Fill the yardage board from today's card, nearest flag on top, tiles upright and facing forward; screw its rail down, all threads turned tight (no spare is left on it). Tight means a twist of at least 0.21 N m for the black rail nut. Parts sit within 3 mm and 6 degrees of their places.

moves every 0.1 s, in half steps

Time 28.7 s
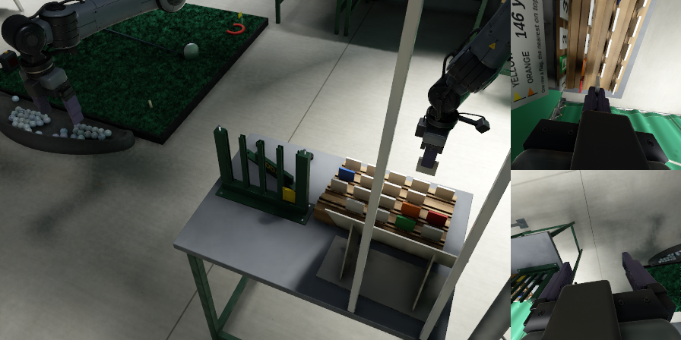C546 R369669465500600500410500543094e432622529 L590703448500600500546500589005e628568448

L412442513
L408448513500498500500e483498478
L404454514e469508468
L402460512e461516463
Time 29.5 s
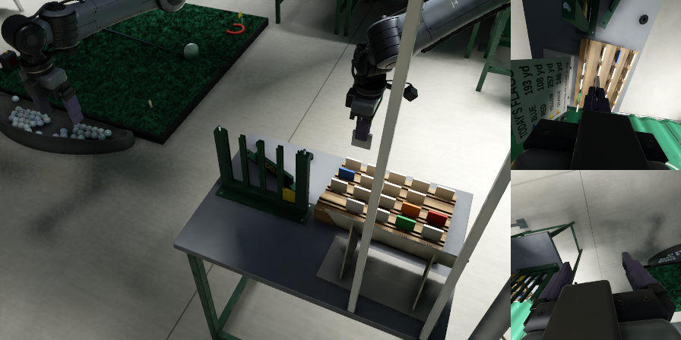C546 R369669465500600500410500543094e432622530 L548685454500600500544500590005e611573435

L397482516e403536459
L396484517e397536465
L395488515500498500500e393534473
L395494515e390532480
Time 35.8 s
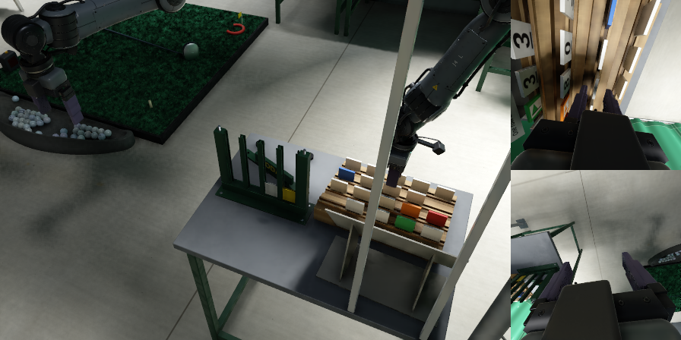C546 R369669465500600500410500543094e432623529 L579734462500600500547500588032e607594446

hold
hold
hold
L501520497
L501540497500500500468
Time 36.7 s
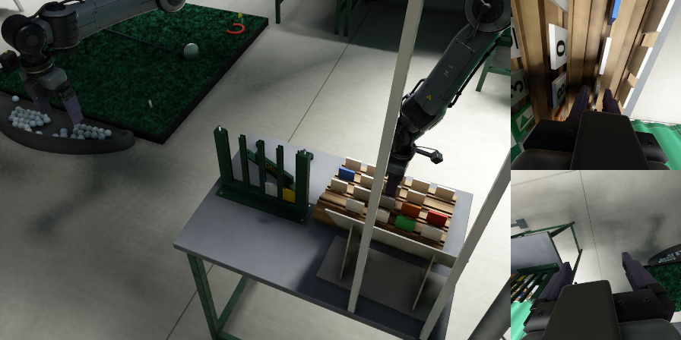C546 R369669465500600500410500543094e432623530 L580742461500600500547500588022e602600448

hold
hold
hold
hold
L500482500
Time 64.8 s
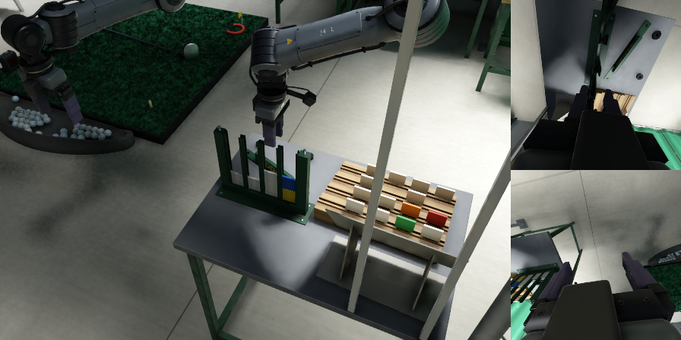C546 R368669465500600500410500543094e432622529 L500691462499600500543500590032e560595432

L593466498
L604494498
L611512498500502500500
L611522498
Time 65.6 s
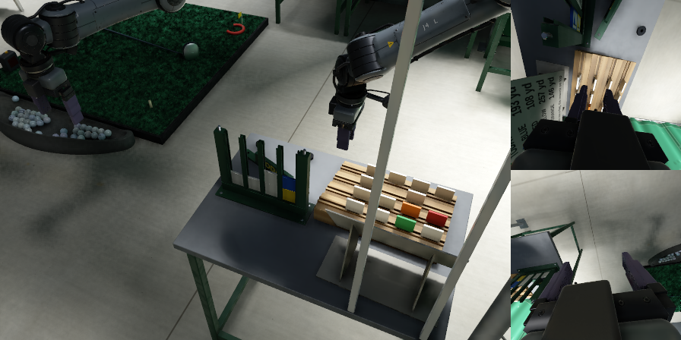C546 R369669465500600500410500543094e432622529 L546698461500600500545500590032e602585435

L604540498
L603540496
L602542497500502500500
L601544500
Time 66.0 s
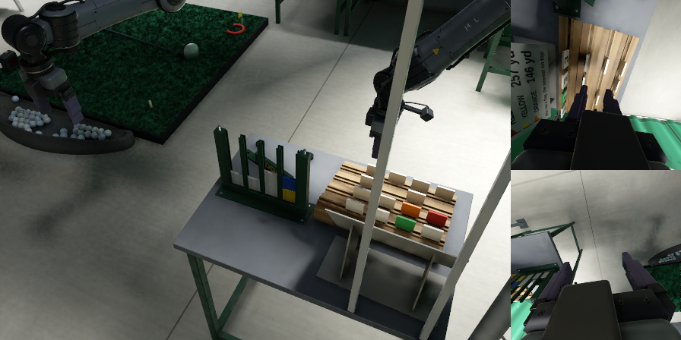C546 R369669465500600500410500543094e432622529 L568707460500600500545500589032e616580442

L600546498e532488522
L599548497e521494517
L599550497
L600550498500502500500
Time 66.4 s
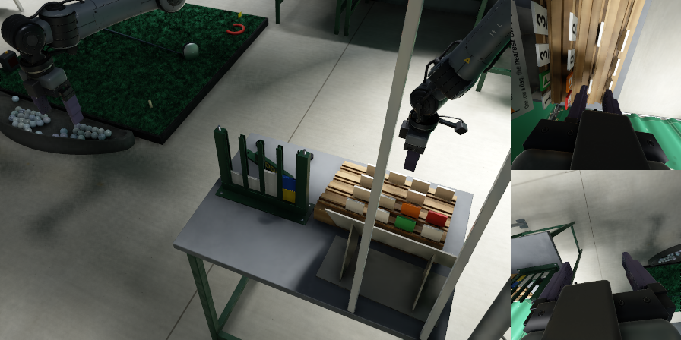C546 R369669465500600500410500543094e432622529 L591718460500600500546500589032e622579447

L597554498
L592556497
L588560499
L579560500500502500500
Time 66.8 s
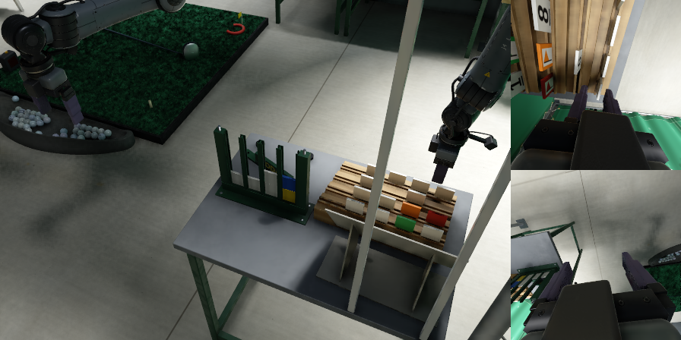C546 R369669465500600500410500543094e432622529 L611731459500600500547500589032e621585451

L555550499
L529536500
L512520499
hold
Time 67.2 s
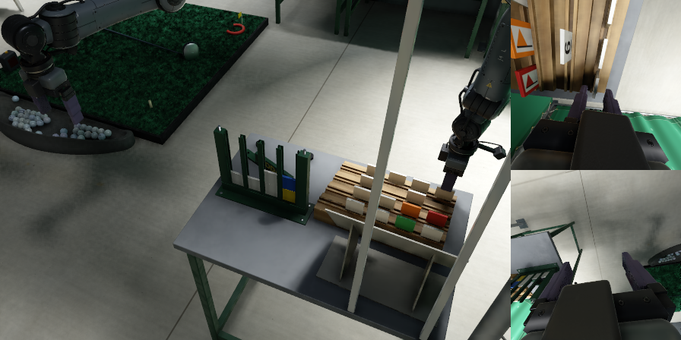C546 R369669465500600500410500543094e432622530 L616738459500600500547500588032e618592454

hold
hold
L500520500
L500540500500500500468
L497540502
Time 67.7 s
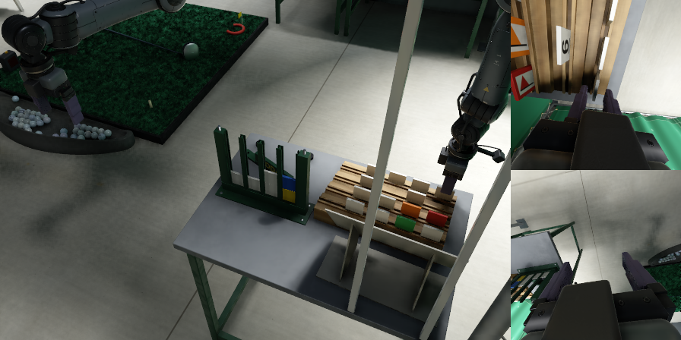C546 R369669465500600500410500543094e432622529 L617742459500600500547500588032e615596456

L500526500
L502512499
L500504500
hold
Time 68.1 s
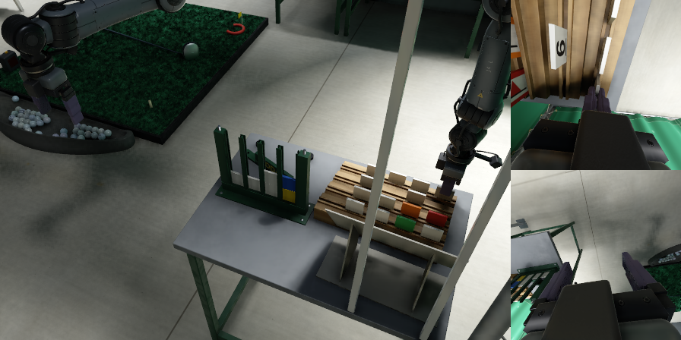C546 R369669465500600500410500543094e432622530 L617745459500600500547500588005e613600457

hold
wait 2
L500484500
L498464501
L494434499
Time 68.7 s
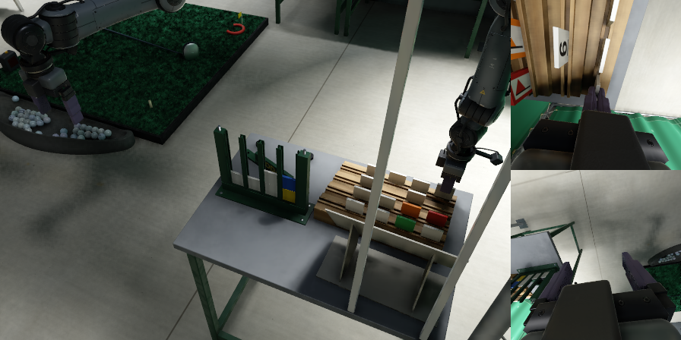C546 R369669465500600500410500543094e432622530 L616742459500600500547500588005e616596456

L486410500500498500500
L469402501
L452404503
L436412505
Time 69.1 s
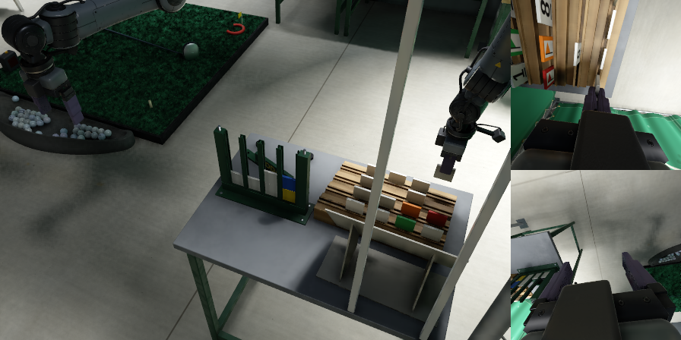C546 R369669465500600500410500543094e432622529 L610721460500600500546500589005e627578452

L427420503
L418428504
L412434506500498500500
L406442507
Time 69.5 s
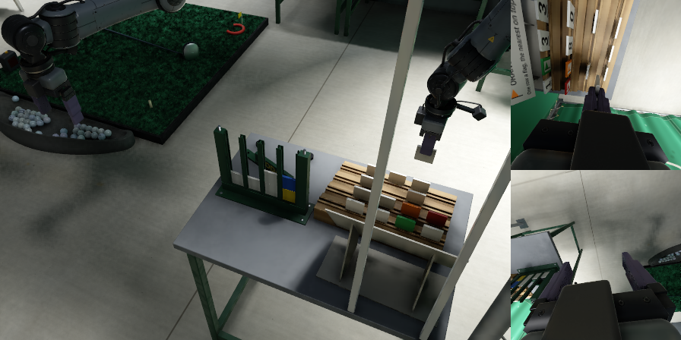C546 R369669465500600500410500543094e432622529 L593705461500600500546500589005e631569452

L403448507
L401454506e474512472
L397458504e461522463
L395462505500498500500e452530460
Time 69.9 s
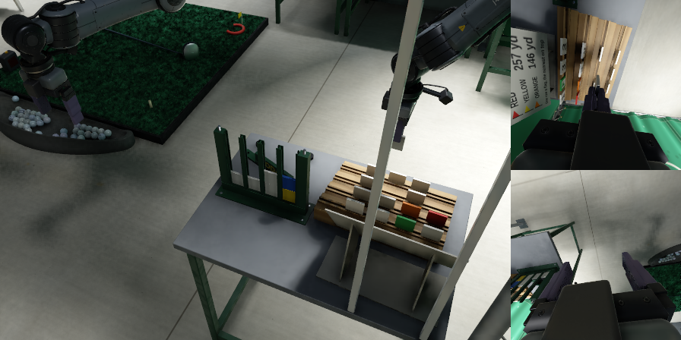C546 R369669465500600500410500543094e432622530 L571694462500600500545500589005e626571447

L396466507e441538458
L396470507e427542455
L395472508
L392476507
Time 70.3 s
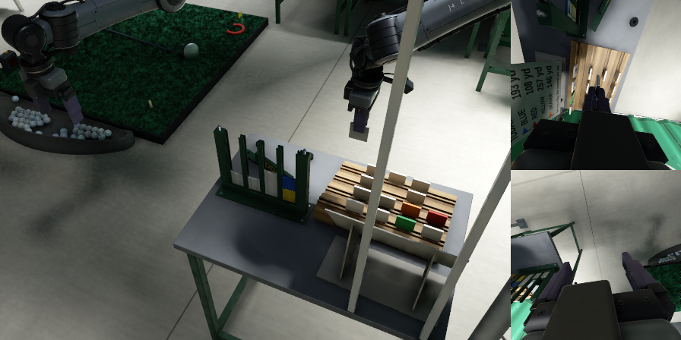C546 R369669465500600500410500543094e432622530 L548687464500600500545500589005e610580437

L392480507500498500500
L392482507
L392486507e381534474
L392490507e378526480
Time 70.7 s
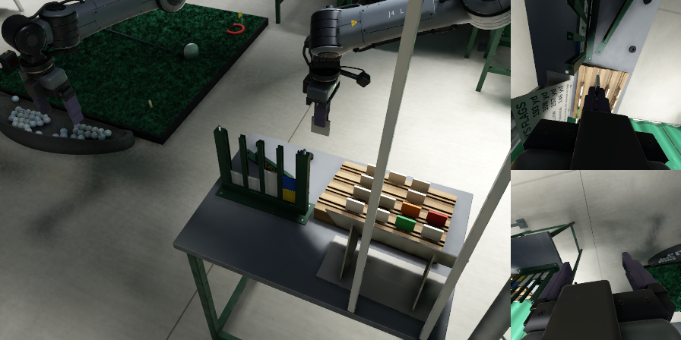C546 R369669465500600500410500543094e432622530 L524683465500600500544500590005e586589431

L392494507500498500500e376512484
L392498507e375500490
L392502507e377492496
L395508508e382490504
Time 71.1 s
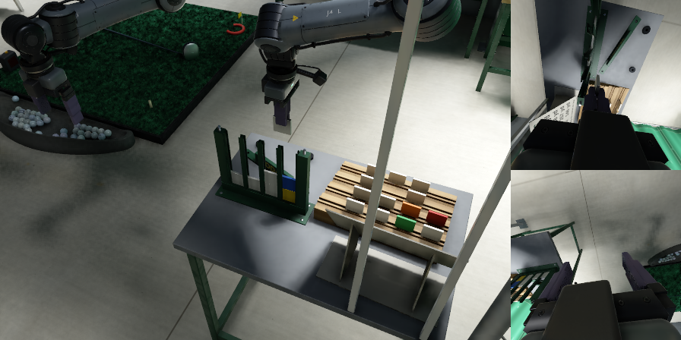C546 R369669465500600500410500543094e432622530 L501683467500600500543500590005e559590429

L401514506e400498516
L426516504
L455514504
L481508501500498500500
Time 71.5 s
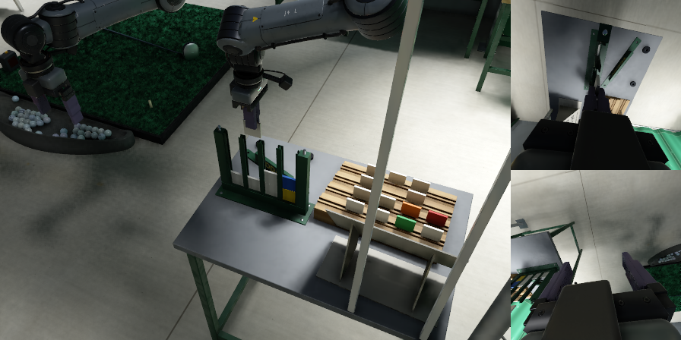C546 R369669465500600500410500543094e432622530 L484686468500600500543500590005e543590432

hold
L500500500
hold
hold
L500506500
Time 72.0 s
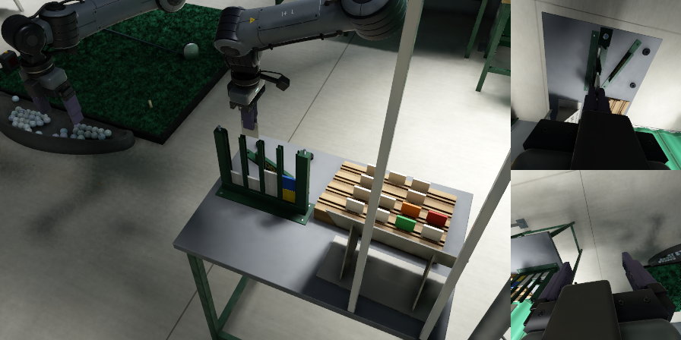C546 R369669465500600500410500543094e432622530 L483686468500600500542500591005e542591433

L500512500
L500524500
L500538500501500502500
L500558500
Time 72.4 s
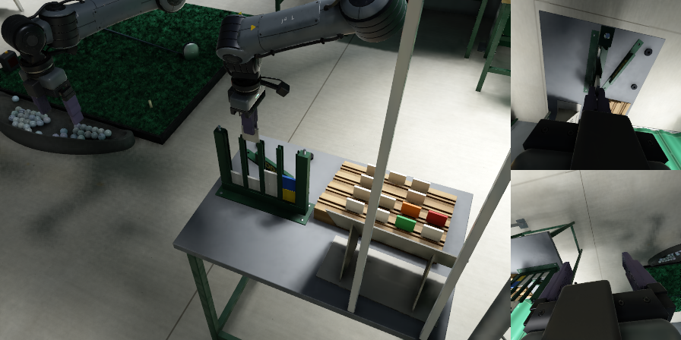C546 R369669465500600500410500543094e432622529 L483692468500600500542500591005e542593434

L500574500
L500584500
L500586500498500501527e485528532
L500572500
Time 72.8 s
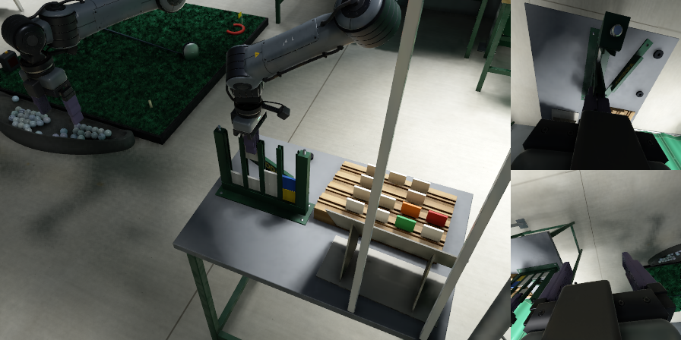C546 R369669465500600500410500543094e432622530 L483709468500600500542500591005e540600441

L498550501
L502526499
hold
hold
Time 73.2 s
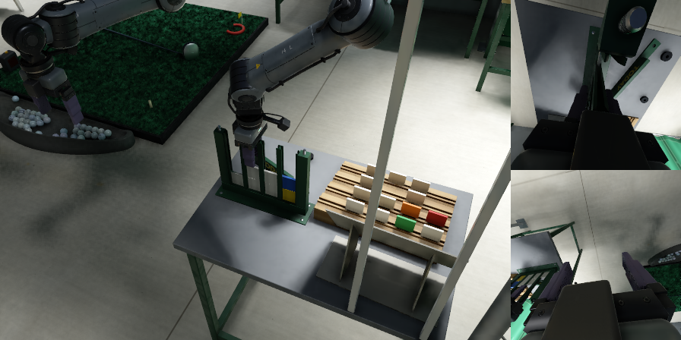C546 R369669465500600500410500543094e432622530 L483716468500600500542500591032e539602444

hold
hold
hold
L498468501
L500432500
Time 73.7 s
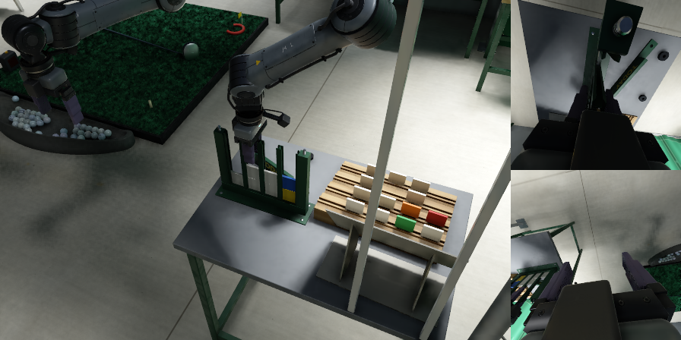C546 R369669465500600500410500543094e432622529 L483711468499600500542501591032e540601443

L501408497
L506398498e511460459
L529406490501502497500
L557422477
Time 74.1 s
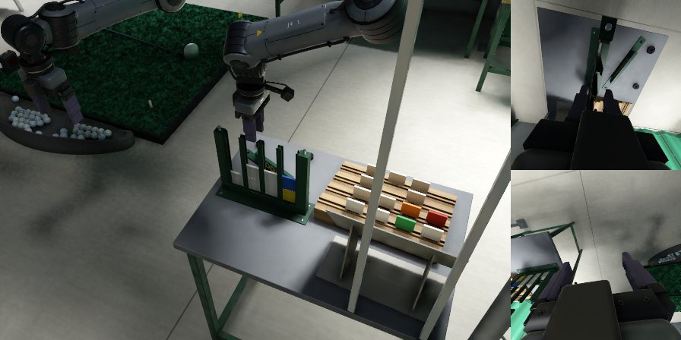C546 R368669465500600500410500543094e432623529 L487691467500600500543500590032e545593433

L580442468
L592460465500502500500
L598482463
L601498461e601468483
